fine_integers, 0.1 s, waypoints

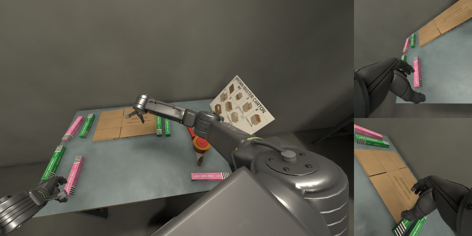R 658 -134 189, 0 0 -100, 100 -5 0, 54, tips 13 6 105, 18 73 105, 4 73 105, -10 74 102, -23 75 92. L 462 262 182, -1 0 -100, -100 -2 1, 62, tips 13 -4 105, 18 -76 106, 3 -79 105, -10 -77 102, -23 -78 90. Base. Head -32 48. Camera 121 -40 751, 56 -36 -74, -53 -85 0
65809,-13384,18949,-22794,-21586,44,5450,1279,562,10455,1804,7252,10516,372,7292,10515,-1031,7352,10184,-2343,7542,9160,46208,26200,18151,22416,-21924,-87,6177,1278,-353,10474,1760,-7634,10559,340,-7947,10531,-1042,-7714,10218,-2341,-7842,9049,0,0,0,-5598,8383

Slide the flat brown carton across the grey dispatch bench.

65818,-13344,17653,-22791,-21579,35,5521,1295,507,10450,1800,7276,10515,376,7317,10517,-1027,7376,10183,-2329,7537,9113,52446,23754,17153,22210,-22205,-11,5735,1278,-553,10474,1760,-7334,10559,340,-7447,10531,-1042,-7314,10218,-2270,-7606,9129,-2,0,0,-5594,8382
